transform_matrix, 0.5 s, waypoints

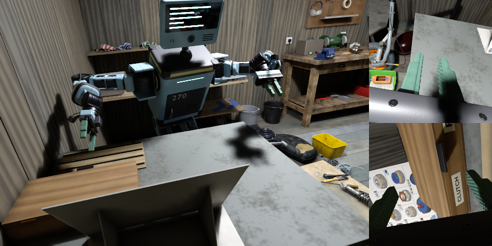R 402 -591 154, 80 -27 -54, -53 11 -84, 99. L 633 163 264, 83 -29 -47, -33 -94 1, 22. Base. Camera 1261 -553 558, -83 38 -42, 44 89 -7
right matrix: -0.287 -0.531 0.797 0.402 -0.956 0.114 -0.269 -0.591 0.052 -0.840 -0.541 0.154; gripper: 0.099
left matrix: 0.451 -0.328 0.830 0.633 -0.145 -0.944 -0.295 0.163 0.880 0.012 -0.474 0.264; gripper: 0.022
base: 0.000 0.000 0.000

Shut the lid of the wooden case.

right matrix: -0.309 -0.594 0.742 0.393 -0.947 0.125 -0.294 -0.570 0.082 -0.794 -0.602 0.212
left matrix: 0.452 -0.328 0.830 0.633 -0.146 -0.944 -0.295 0.163 0.880 0.012 -0.474 0.264
